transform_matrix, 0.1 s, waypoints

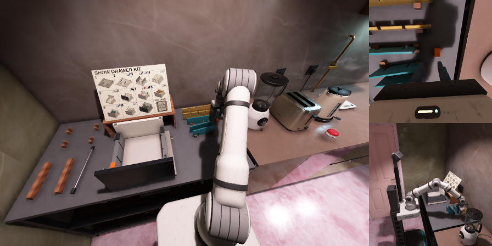R 655 -248 89, -1 1 -100, 5 -100 -1, 36. Base. Camera 3 133 739, 68 -15 -71, -21 -98 0
matrix: 0.999 0.049 -0.011 0.655 0.049 -0.999 0.013 -0.248 -0.010 -0.013 -1.000 0.089; gripper: 0.036
base: 0.000 0.000 0.000

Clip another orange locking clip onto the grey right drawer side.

matrix: 0.997 0.032 -0.072 0.664 0.032 -0.999 0.007 -0.266 -0.072 -0.010 -0.997 0.070
